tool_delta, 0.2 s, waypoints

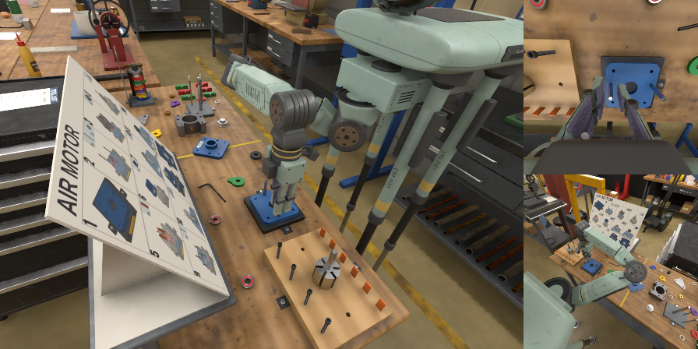R 74 468 459, 0 100 -1, -45 1 89, 22. Base. Camera 524, 4 64 77, 100 -7 0

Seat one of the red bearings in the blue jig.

R500500494500500500522 B500500500
